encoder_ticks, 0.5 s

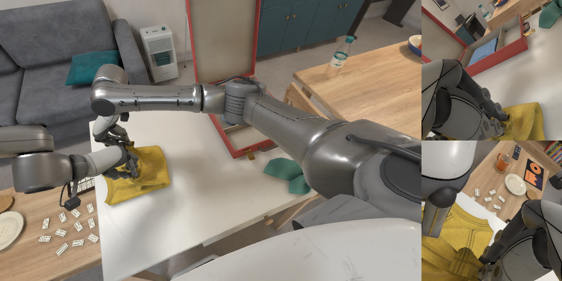R joints 62 18 -61 87 69 -77 -15, 608 73 121, -1 -28 -96, 3 96 -28, 0, tips 16 38 135, 24 52 135, 6 55 135, -11 51 131. L joints 85 56 -110 113 -138 6 -137, 491 69 121, 7 -21 -98, -33 92 -22, 0, tips 17 -43 135, 27 -55 136, 6 -57 135, -11 -51 132. Torso joints 774. Base. Head -24 53. Camera 124 -29 683, 54 -25 -80, -41 -91 0
2757,2258,1352,3042,2830,1177,1879,0,16,38,135,24,52,135,6,55,135,-11,51,131,3018,2687,799,3336,475,2114,487,0,17,-43,135,27,-55,136,6,-57,135,-11,-51,132,774,0,0,2048,1771,2654

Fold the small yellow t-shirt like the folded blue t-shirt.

2781,2160,1308,2911,2807,1199,1864,0,19,59,128,22,42,131,6,50,132,-11,52,131,2943,2737,797,3298,398,2023,480,0,19,-64,127,23,-43,131,6,-53,133,-11,-52,132,770,0,0,2048,1771,2654
